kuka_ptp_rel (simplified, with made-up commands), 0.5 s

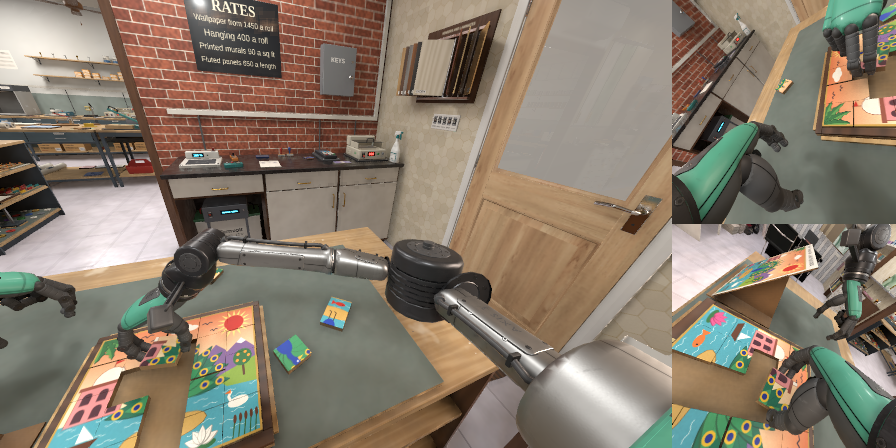R joints 86 12 -83 82 85 -57 -10, 488 148 67, 0 0 -100, 22 98 -1, 52, tips 15 12 124, 24 79 125, 7 79 125, -10 42 57, -22 41 52. L joints 100 60 -99 66 123 -60 -54, 601 368 83, 0 0 -100, -64 77 1, 66, tips 15 -6 124, 24 -87 125, 6 -87 125, -10 -40 66, -22 -39 59. Torso joints 238. Base. Camera 147 -34 468, 82 -34 -47, -36 -93 5

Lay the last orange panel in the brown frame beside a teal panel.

R: PTP_REL {A1 -1.98, A2 -4.24, A3 0.57, A4 -3.43, A5 3.33, A6 -1.38, A7 -10.51}
R: GRIP(36.7)
L: PTP_REL {A1 0.01, A2 0.05, A3 0.00, A4 0.05, A5 0.00, A6 0.01, A7 0.00}
L: GRIP(66.2)
